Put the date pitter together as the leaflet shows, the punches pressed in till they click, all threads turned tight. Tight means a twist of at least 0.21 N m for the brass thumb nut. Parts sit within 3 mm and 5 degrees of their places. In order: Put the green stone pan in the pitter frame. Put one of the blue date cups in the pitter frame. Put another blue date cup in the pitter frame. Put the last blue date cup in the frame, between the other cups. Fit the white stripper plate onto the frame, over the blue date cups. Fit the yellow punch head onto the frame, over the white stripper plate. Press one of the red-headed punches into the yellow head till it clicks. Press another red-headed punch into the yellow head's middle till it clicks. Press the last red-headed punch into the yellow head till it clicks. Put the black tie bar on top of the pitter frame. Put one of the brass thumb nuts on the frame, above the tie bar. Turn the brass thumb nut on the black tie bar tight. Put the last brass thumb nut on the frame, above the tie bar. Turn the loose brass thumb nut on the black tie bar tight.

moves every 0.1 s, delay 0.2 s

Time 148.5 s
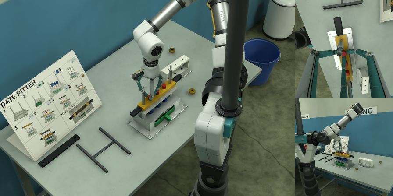C546 R507832567498600502486498599018t500485697i512509698m486508698e570716614

R501454498t500500501i502501500
R500445499t500497502i504501501m498501501
R500441499t500496502i505501501m497502501
R500440498t500496501m497502501
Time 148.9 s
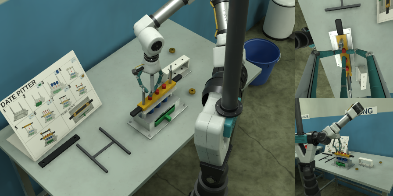C546 R508823567498600502486498599018t500486697i512509698m486508698e575714613

R501443498t500497501
R500452498m499501501
R500463498
R500477498
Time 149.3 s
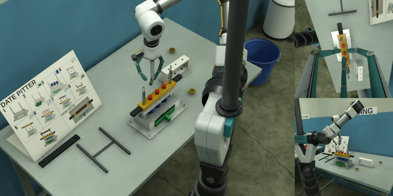C546 R508804567498600502486498599026t500481699i517510699m483510699e583710611

Ri501500500
R501495499
hold
hold
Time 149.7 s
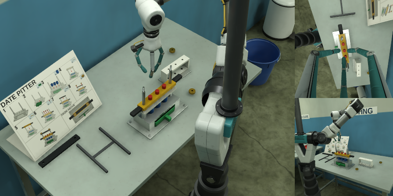C546 R507795567498600502486498599027t500480699i517510699m482510700e585708609

hold
R500499498500501500500
R500499499
R500498501499501501500
R501497504498501502500
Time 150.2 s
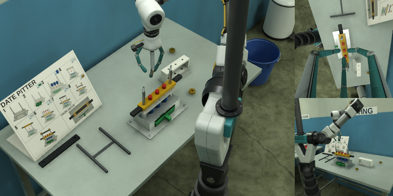C546 R507794567498600501487498599028t500480699i518510699m482510700e586708609

R501496507497502503500
R501495509496503504500
R500494511496503505500e523519511
R500493513495503506500e527522512
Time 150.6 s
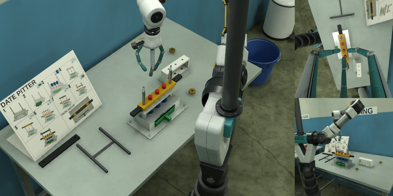C546 R507794569496600499488501599028t500480699i518510699m482510700e588710610

R501493515494503507500e530525512
R500493516492504509500e532531514
R500494517491504509500e533537516
R500495517490503510500e532543516
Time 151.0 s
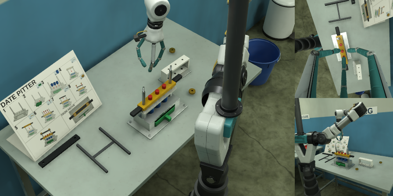C546 R507792573489599493492506599028t500480699i518510699m482510700e595716614

R499496516489502511500e531548516
R498497515488502512500e529553515
R497498513487501512500e525558515
R495500510487500513500e520563514
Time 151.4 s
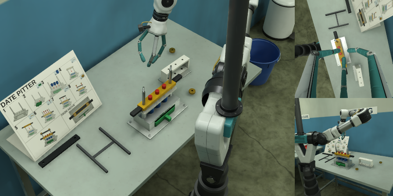C546 R506790579477596482494517598028t500480699i518510699m482510700e605728618

R492501507486499513500e515569514
R488502503486497514500e507573513
R485503498485496514500e500578513
R481503493485494515500
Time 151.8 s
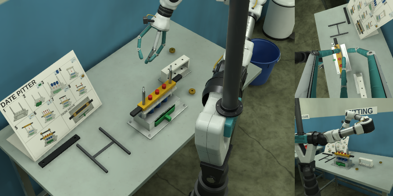C546 R503790582464587467490532594028t500480699i518510699m482510700e613747623

R477503487485492515500
R473505482486491515500
R469510478487490512500
R465515474490489509500
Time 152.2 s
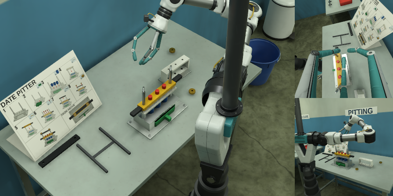C546 R496790579453573450477545586028t500480699i518510699m482510700e612767626

R461517468492488507500
R457517459495486506500
R455515449497483506500
R457512441500481505500
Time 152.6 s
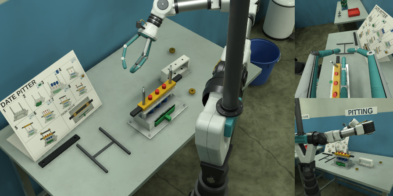C546 R485794569455562436461552576028t500480699i518510699m482510700e609751625

R461511437503481504500
R468514441507482501500
R475519449511484498500e429479487
R480522458515486495500
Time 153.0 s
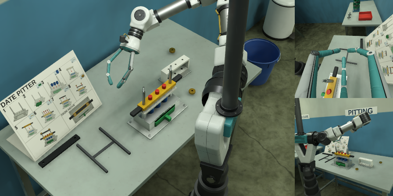C546 R472799551466560428444549567028t500480699i518510699m482510700e585735624

R484524466517487494500
R486524472519488494500e443480475
R488523478521489495500
R489522484522491495500
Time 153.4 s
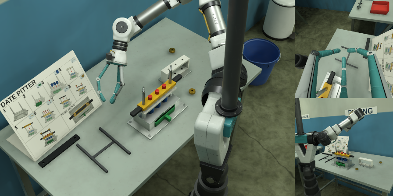C546 R466807538482573434436542564028t500480699i518510699m482510700e561726618

R490520489522492496500e458484470
R491518494522493496500
R491516499522494497500
R492513504521495497500
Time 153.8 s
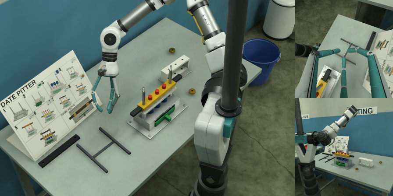C546 R463816534493588452430530566028t500480699i518510699m482510700e544718607

R492510508520496498500
R492507511519497498500
R493505512518498498500
R493504512516499499500
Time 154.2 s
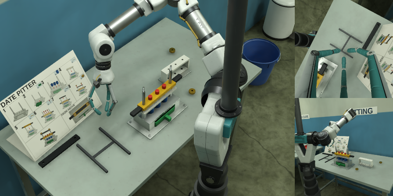C546 R461821537498596474427517566028t500480699i518510699m482510700e534724605

R494502511514499499500
R496501510512499500500
R497500509510500500500e492525503
R498499507508500500500e498509501
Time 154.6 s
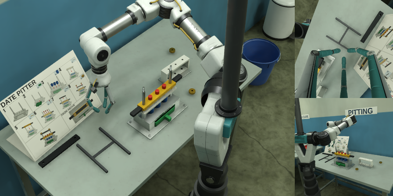C546 R459823542500600491426506567028t500480699i518510699m482510700e526739607

R499498503506500499500e500502501
R499499500e501500501
Re501499501
Re501499501
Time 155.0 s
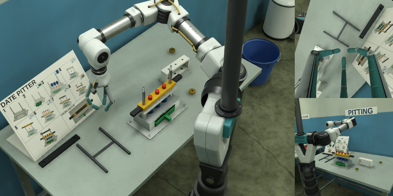C546 R458823545499600498426500567028t500480699i518510699m482510700e523746608

Re501499501
Re501499501
Re501499501
Re501499501
Re501499501
Re501499501
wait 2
B501501502
B503506512
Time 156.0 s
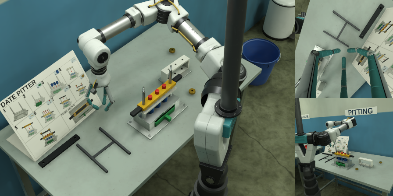C546 R458823545499600498426500567028t500480699i518510699m482510700e523746608

B508515527
Re497523498 B512524543
Re501512498 B516532556
Re505507499 B518538566
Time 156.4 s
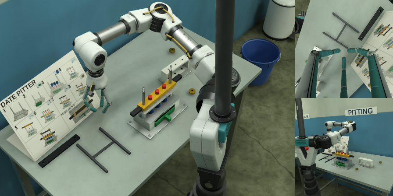C546 R454823541499600498424500565028t500480699i518510699m482510700e513758605

Re507506501 B519541571
Re507507502 B519540573
Re507508502 B518538570
Re507507502 B516534563
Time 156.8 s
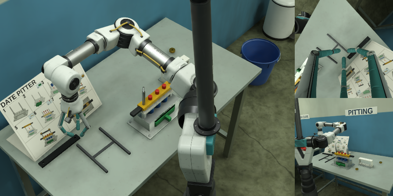C546 R433823506500600499413500550028t500480699i518510699m482510700e478759580

Re506507503 B514528553
Re505507501 B511520540
Re504506499 B506512524
Re503506497
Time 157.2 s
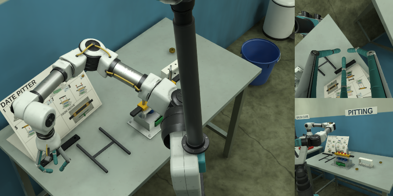C546 R420823467500600500405500532028t500480699i518510699m482510700e451759551

Re503506496
Re503506496
Re503506495
Re503506495
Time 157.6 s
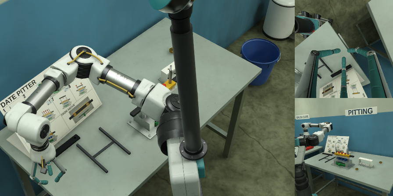C546 R418823460500600500404500528028t500480699i518510699m482510700e446759545

Re503505495
Re503505496
Re504505497
Re504506498
